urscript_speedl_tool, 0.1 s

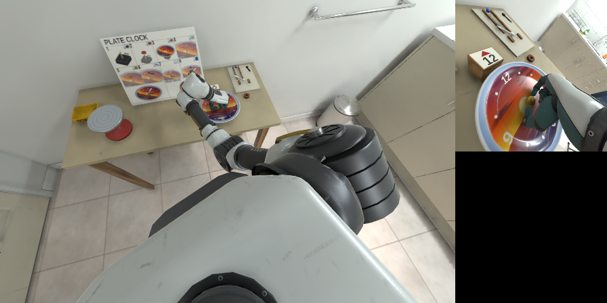R -39 620 534, 0 100 -1, 90 1 44, 16, tips 17 25 107, 18 67 108, 6 45 63, -10 43 56, -22 41 51. Base. Head -35 65. Camera 1505, 0 91 42, 100 0 0

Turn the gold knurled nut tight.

speedl(in_tool([0.001, 0.007, 0.003, -0.04, 0.06, -1.90]), a=5)
rq_move(211)
set_thumb([0.000, 0.000, 0.000])
set_index([0.000, 0.000, 0.000])
set_middle([0.000, 0.000, 0.020])
set_ring([0.000, -0.010, 0.040])
set_little([0.000, -0.010, 0.030])
set_base([0.000, 0.000, 0.00])
set_head([0.00, 0.00])
